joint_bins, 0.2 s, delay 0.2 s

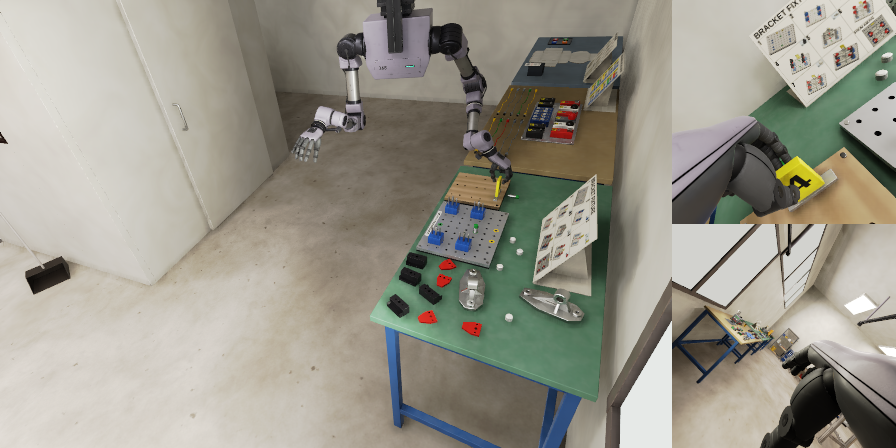R joints 0 0 120 -14 -52 5, 535 -313 405, 51 -19 -84, 85 -7 53, 96, tips 15 -12 123, 26 105 124, 5 106 125, -16 106 122, -40 102 103. L joints -41 20 95 -27 -54 105, 155 482 90, 0 0 -100, -27 -96 0, 26, tips 15 -26 124, 22 -67 125, 5 -67 125, -11 -40 66, -27 -37 60. Torso joints 767. Base. Camera 1901 277 1152, -75 -29 -60, -26 96 -13

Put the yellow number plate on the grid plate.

128 128 128 128 128 128 255 128 128 128 128 128 128 128 128 128 128 128 128 128 128 128 128 128 128 128 128 128 70 128 128 128 128 128 128 128 128 128 128 128 128 128 128 128 128 128 128 128
